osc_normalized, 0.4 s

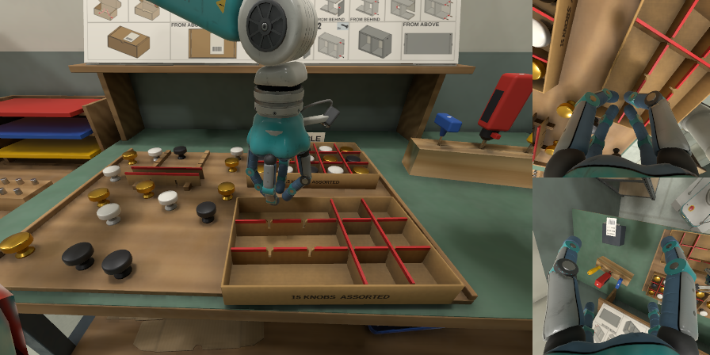R 496 -43 449, 24 -34 -91, 4 94 -34, 126, tips 0 -73 123, 72 0 123, 0 72 123, -72 0 123. L 383 210 81, 1 -1 -100, 32 -95 1, 16, tips 0 14 123, 14 0 123, 0 -15 123, -15 0 123. Base. Head 37 32. Camera 148 54 284, 68 51 -53, 60 -80 0

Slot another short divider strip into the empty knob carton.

[0.000, 0.000, 0.000, 0.000, 0.000, 0.000, -1.00, 0.000, 0.000, 0.000, 0.000, 0.000, 0.000, 0.000, 0.000, 0.000, 0.000, 0.000, 0.000, -0.070, 0.405, 0.017, -0.009, 0.003, 0.416, 0.74, 0.000, 0.006, 0.000, 0.000, 0.000, 0.000, 0.000, 0.000, 0.000, 0.000, 0.000, 0.000, 0.000, 0.000, 0.000, 0.000, 0.000]
